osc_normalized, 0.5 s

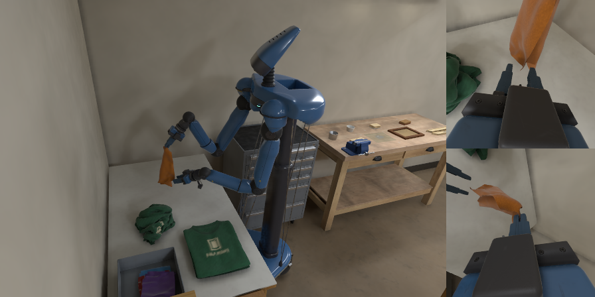R 595 -150 367, 62 1 -78, 78 -1 62, 2. L 552 -66 161, 70 -54 -47, -61 -79 0, 34. Base. Camera 669 1450 1206, -23 -85 -48, -97 25 3

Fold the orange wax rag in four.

[0.000, 0.000, 0.000, 0.000, 0.000, 0.000, 0.93, 0.201, -0.148, -0.122, 0.005, 0.001, 0.014, 0.27, 0.000, 0.000, 0.000]
